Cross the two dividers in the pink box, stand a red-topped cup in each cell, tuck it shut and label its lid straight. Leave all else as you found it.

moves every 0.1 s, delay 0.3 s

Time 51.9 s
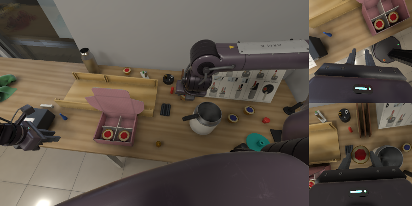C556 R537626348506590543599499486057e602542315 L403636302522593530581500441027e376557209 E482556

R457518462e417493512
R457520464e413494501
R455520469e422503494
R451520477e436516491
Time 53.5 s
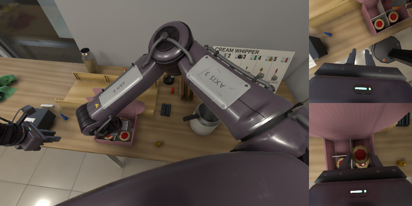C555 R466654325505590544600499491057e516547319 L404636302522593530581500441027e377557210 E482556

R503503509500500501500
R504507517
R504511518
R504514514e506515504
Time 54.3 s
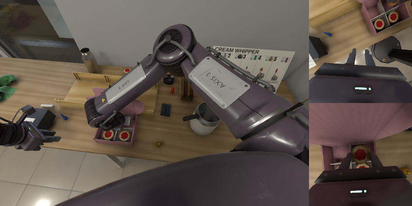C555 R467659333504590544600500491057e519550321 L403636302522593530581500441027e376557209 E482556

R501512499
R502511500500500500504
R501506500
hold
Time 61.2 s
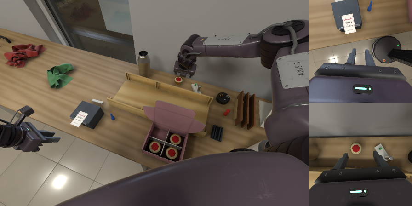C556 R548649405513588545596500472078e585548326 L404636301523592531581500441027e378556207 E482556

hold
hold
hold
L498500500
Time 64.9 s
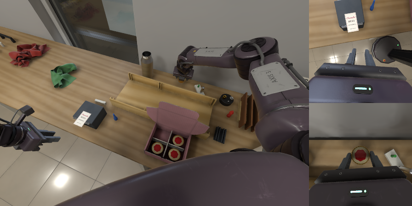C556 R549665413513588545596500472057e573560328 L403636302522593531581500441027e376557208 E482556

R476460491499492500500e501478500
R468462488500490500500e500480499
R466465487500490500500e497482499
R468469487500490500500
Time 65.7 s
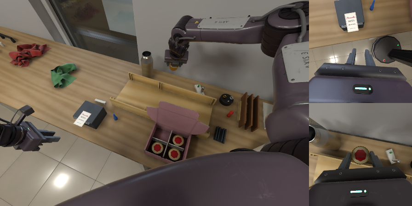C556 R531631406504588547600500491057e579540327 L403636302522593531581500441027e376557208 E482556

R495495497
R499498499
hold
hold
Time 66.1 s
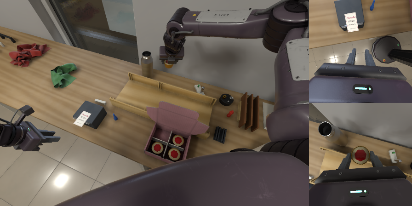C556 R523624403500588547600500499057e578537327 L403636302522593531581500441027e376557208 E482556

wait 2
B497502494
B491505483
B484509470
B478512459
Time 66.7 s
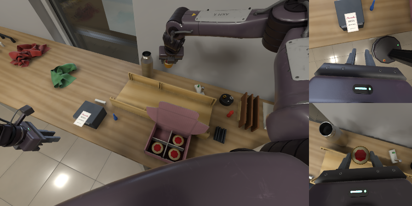C556 R523624403500588547600500499057e578536327 L403636302522593531581500441027e376557208 E482556

B473515449
B469517441
B466520434
B463522429
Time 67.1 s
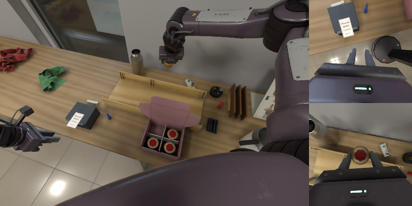C556 R523624402500588547600500499057e577536329 L403636301522593531581500441027e377556206 E482556

B462523426
B462522426
B463522426
B464521430
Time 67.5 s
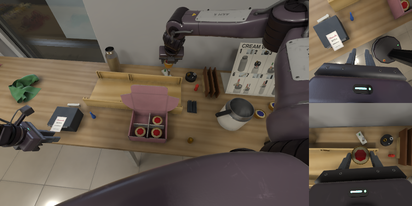C556 R523624403500588547600500499057e578536327 L403636302522593531581500441027e376557208 E482556

B466520435
B470517442
B475514451
B480511461
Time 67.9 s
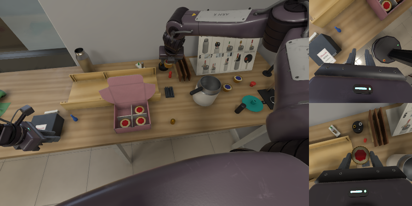C556 R523624403500588547600500499057e575537331 L403636302522593531581500441027e376557208 E482556

B485508472
B492505484
hold
hold
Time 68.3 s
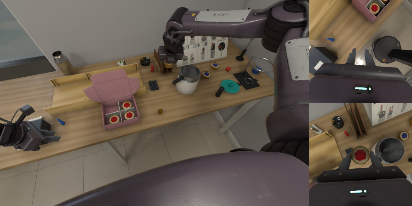C555 R523624404500588547600500499057e577537330 L403636303522592531581500441027e376557209 E482556

hold
hold
hold
hold
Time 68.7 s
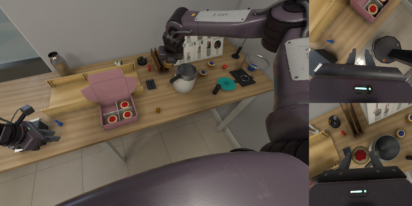C556 R523624403500588547600500499057e578537327 L403636302522593531581500441027e376557209 E482556

hold
hold
hold
hold
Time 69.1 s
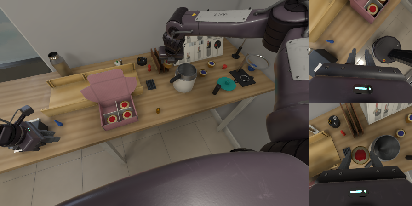C556 R523624403500588547600500499057e578536327 L403636302522593531581500441027e376557208 E482556

R493503486500499500500
R484508472500497500500
R476511462500495500500
R472514456500495500500
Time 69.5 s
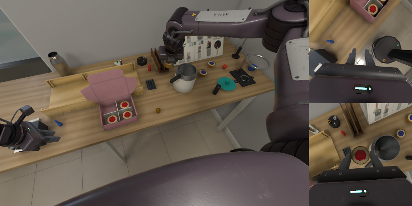C556 R522624403500588547600500499057e578537327 L403636302522593531581500441027e376557208 E482556

R470515454500495500500
R469515455500495500500e483504505
R467515458500495500500e476504506
R464516460500494500500
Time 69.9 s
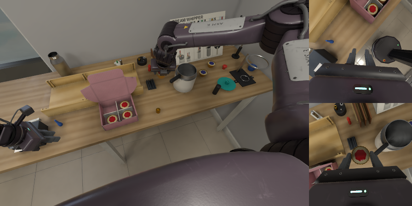C556 R511630386497588547600500506057e577538328 L403636302522593531581500441027e376557209 E482556

R461516463500494500500
R458516466500494500500
R454515472500494500500
R452515476500495501500e453511499
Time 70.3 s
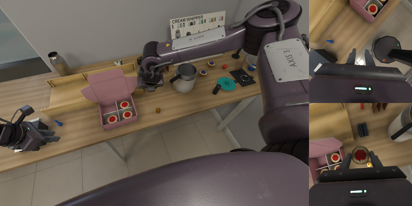C556 R495637368493588547599500514057e568540330 L403636302522593531581500441027e376557209 E482556

R451514481500495501500e453512496
R449513485500494500500
R450513488500494500500
R454512489500495500500
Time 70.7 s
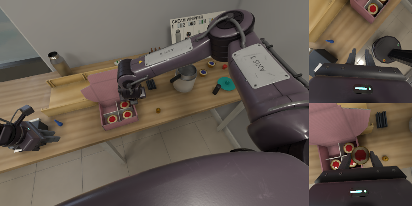C556 R474644356489588546597500523057e550546331 L403636302522593531581500441027e376557209 E482556

R461509491500496501500
R469507493500497501500
R478505495500498501500
R485503496500498501500
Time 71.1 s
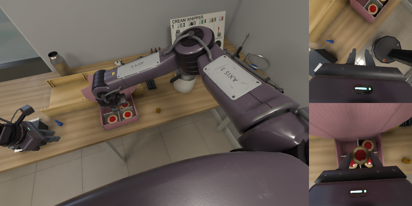C556 R453650351486588545595500531057e530552326 L403636302522593531581500441027e377557209 E482556

R494501497
R500499499
R501499499501500500500
hold
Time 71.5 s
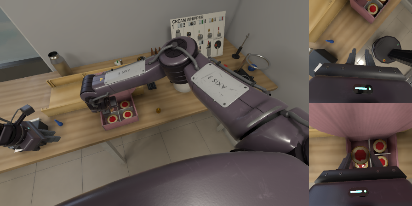C555 R444652349484588544594500533057e521556322 L404636302522593531581500441027e377557209 E482556

hold
R502498500
hold
R503498500
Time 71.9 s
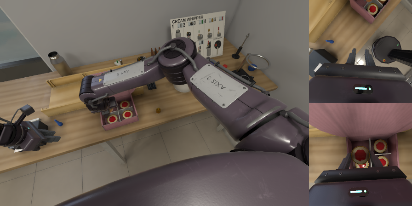C556 R443653349484588545594500534057e520556321 L403636302522593531581500441027e377557209 E482556

R503498500
hold
hold
R498504508
R496509516
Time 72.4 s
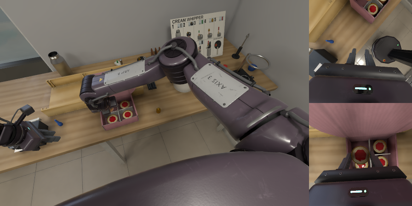C556 R443652349484588545594500534057e521556322 L403636302522593531581500441027e377557209 E482556

R496514516
R497516512
R498518506500500500500
R501519501
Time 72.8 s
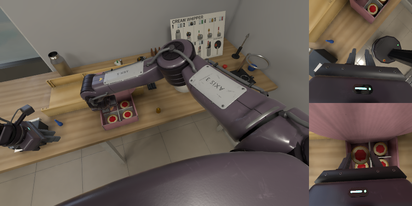C555 R442654353484588545594500533057e519558321 L403636302522592531581500441027e377557209 E482556

R502517498
R502514499e498515494
R502513500
R502512501499500501504
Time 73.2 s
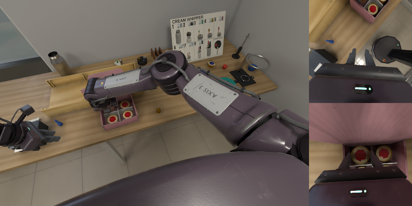C556 R441662356485588544594500533057e516564318 L403636302522593531581500441027e377557209 E482556

R501505499500500501500
hold
R501499498500500500500
hold
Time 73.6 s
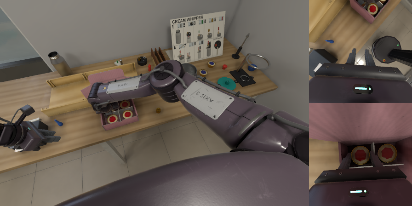C555 R441669357485588544594500533057e516569316 L403636302522593531581500441027e377557209 E482556

hold
hold
hold
hold
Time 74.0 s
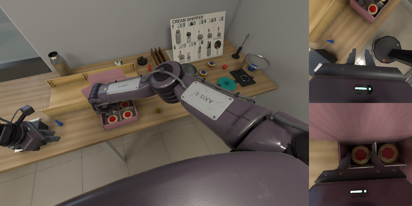C555 R441670357484588544594500533061e516569316 L403636302522592531581500441027e377557209 E482556

R502498498
hold
hold
hold
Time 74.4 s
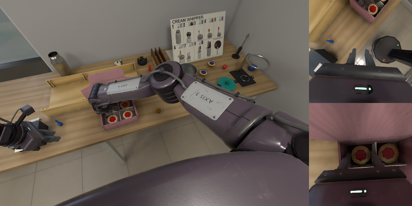C556 R441670356484588544594500533061e516569316 L403636302522593531581500441027e377557209 E482556

hold
R501500499
hold
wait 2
R502489499
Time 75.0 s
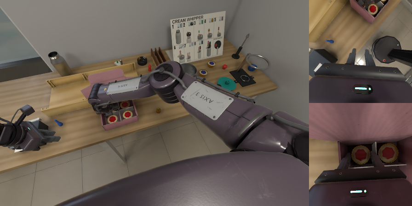C556 R441670356484588544594500533061e516569316 L403636302522593531581500441027e377557209 E482556

R503480498500500500497
R508480494498500500500
R516486490497500499500
R521493486495500498497
R525499482493500498500
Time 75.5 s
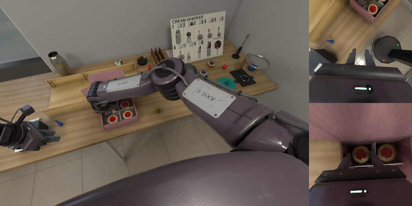C556 R441666356484588544594500533061e517566317 L403636302522592531581500441027e377557209 E482556

R526501481493501498497
R524503483495500498500
R515508489497500498497
R506512496
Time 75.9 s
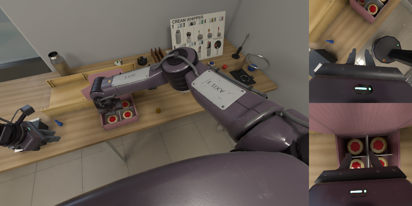C555 R449662350486592537594500533055e525563323 L403636302522592531581500441027e377557209 E482556

R501508499499500500497
hold
R502499500500500500497
hold
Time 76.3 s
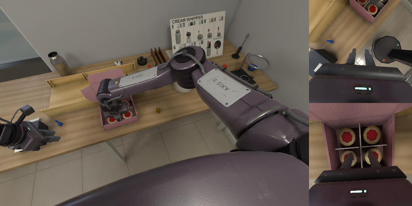C556 R455665346489594533594500533049e528564324 L403636302522593531581500441027e376557209 E482556

R502499499500500500497
hold
R501499499500500500497
hold
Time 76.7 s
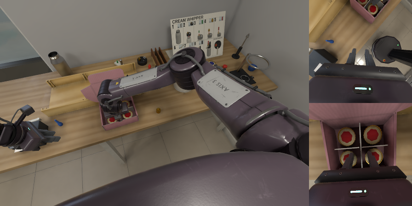C556 R455666346489594532594500533043e529564324 L403636302522593531581500441027e377557209 E482556

R501499499500500500497
hold
R501499499500500501497
hold
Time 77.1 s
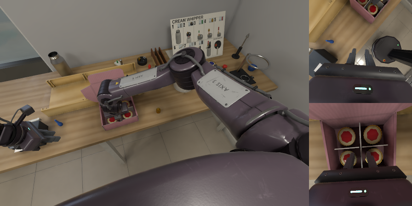C556 R455666346489594532594500533037e529564324 L403636302522593531581500441027e377557209 E482556

R502499500501500500497
hold
R501500499500500500497
hold
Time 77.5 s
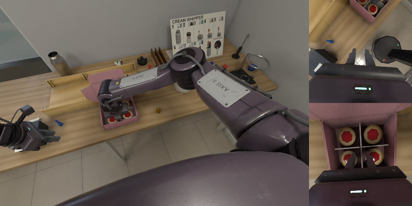C555 R455666345488594532594500533031e529564324 L403636302522592531581500441027e377557209 E482556

R501499499500500500497
hold
R502499500500500500497
hold
